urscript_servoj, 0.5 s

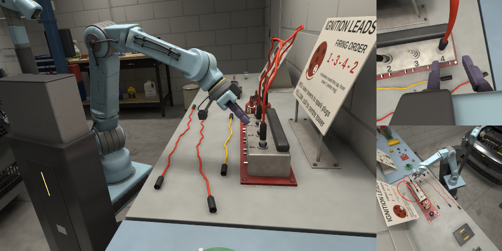R joints 116 15 28 99 -19 29 -20, 43 -575 161, 3 -67 -74, -94 -26 20, 41. Torso joints 300. Base. Camera -602 -761 409, 81 46 -37, 46 -88 -9
servoj([2.0200, 0.2679, 0.4968, 1.7355, -0.3356, 0.5108, -0.3426])
rq_move(109)
set_torso([0.300])
set_base([0.000, 0.000, 0.0000])

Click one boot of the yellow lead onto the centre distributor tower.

servoj([2.0625, 0.2469, 0.5516, 1.7224, -0.4374, 0.6903, -0.6943])
set_base([0.000, 0.000, 0.0001])
